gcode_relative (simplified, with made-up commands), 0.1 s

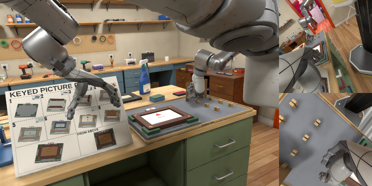R 544 -265 960, 80 -16 -57, -54 20 -82, 20, tips 16 33 133, 26 69 135, 6 69 135, -11 44 71. L 447 365 1068, 0 0 -100, 5 100 0, 104, tips 7 24 126, 25 -126 126, 7 -127 126, -11 -127 123. Base. Camera -61 605 1266, 74 -61 -26, -65 -76 -7

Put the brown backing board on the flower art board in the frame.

T1 G91 G1 X-0.4 Y-18.3 Z-0.5 A-1.4 B-3.7 C-0.5 S19.2
T2 G91 G1 X0.0 Y0.0 Z0.0 A0.0 B0.0 C0.0 S103.3
